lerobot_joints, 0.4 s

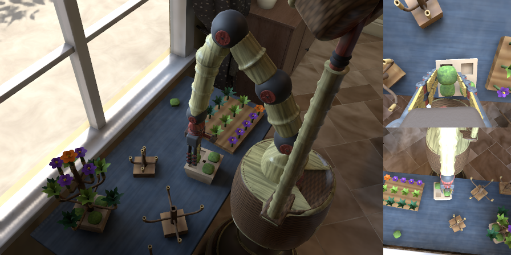R joints -8 30 7 136 0 7 -2, 398 51 148, -1 0 -100, 17 -98 0, 53. Torso joints 252. Base. Camera -83 839 1390, 36 -56 -75, -82 -56 3
{"j1.pos": -7.9, "j2.pos": 29.6, "j3.pos": 6.9, "j4.pos": 136.5, "j5.pos": -0.4, "j6.pos": 7.3, "j7.pos": -1.8, "grip.pos": 40, "t1.pos": 251.5, "forward.pos": 0.0, "left.pos": 0.0, "turn_left.pos": 0.0}

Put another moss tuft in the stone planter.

{"j1.pos": -6.3, "j2.pos": 23.0, "j3.pos": 20.1, "j4.pos": 130.5, "j5.pos": 25.9, "j6.pos": 5.1, "j7.pos": -30.0, "grip.pos": 38, "t1.pos": 251.5, "forward.pos": 0.0, "left.pos": 0.0, "turn_left.pos": 0.0}
